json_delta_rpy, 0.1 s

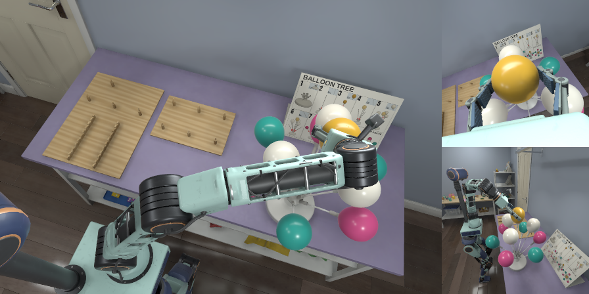R 436 -487 535, 69 -9 -72, -13 -99 0, 105. Base. Camera -68 -274 1225, 48 10 -87, 28 -96 5

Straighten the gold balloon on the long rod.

{"arm": {"position": {"x": -0.2, "y": 0.0, "z": -0.3}, "rotation": {"roll": -0.2, "pitch": 0.0, "yaw": 0.0}, "grip": 0.93}}
